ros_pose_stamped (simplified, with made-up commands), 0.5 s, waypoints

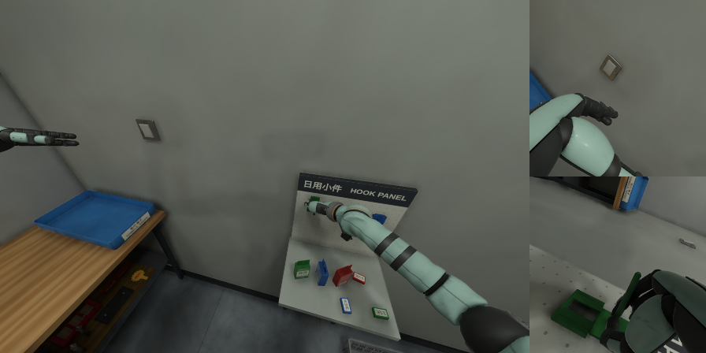R 629 -29 273, 89 7 -44, -7 100 3, 0, tips 16 31 91, 16 46 92, 5 38 54. L 280 466 624, 67 -70 -26, -63 -72 30, 81, tips 13 10 103, 18 -89 104, 3 -89 105. Base. Camera 83 25 750, 80 21 -57, 26 -97 0
right_pose: {position: {x: 0.6286, y: -0.0289, z: 0.2728}, orientation: {x: -0.021, y: 0.849, z: 0.030, w: 0.526}}
right_gripper: {position: 0.0000}
right_thumb: {thumb_x: 0.0158, thumb_y: 0.0314, thumb_z: 0.0906}
right_index: {index_x: 0.0161, index_y: 0.0457, index_z: 0.0916}
right_middle: {middle_x: 0.0053, middle_y: 0.0376, middle_z: 0.0543}
left_pose: {position: {x: 0.2795, y: 0.4658, z: 0.6244}, orientation: {x: 0.770, y: -0.190, z: 0.516, w: 0.324}}
left_gripper: {position: 0.0806}
left_thumb: {thumb_x: 0.0127, thumb_y: 0.0103, thumb_z: 0.1033}
left_index: {index_x: 0.0178, index_y: -0.0890, index_z: 0.1043}
left_middle: {middle_x: 0.0034, middle_y: -0.0895, middle_z: 0.1053}
base: {forward: 0.0000, left: 0.0000, turn_left: 0.000}

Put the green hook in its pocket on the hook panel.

right_pose: {position: {x: 0.6286, y: -0.0281, z: 0.2699}, orientation: {x: -0.020, y: 0.850, z: 0.030, w: 0.526}}
right_thumb: {thumb_x: 0.0164, thumb_y: 0.0346, thumb_z: 0.0894}
right_index: {index_x: 0.0166, index_y: 0.0424, index_z: 0.0898}
right_middle: {middle_x: 0.0053, middle_y: 0.0376, middle_z: 0.0542}
left_pose: {position: {x: 0.2795, y: 0.4661, z: 0.6243}, orientation: {x: 0.769, y: -0.190, z: 0.516, w: 0.324}}
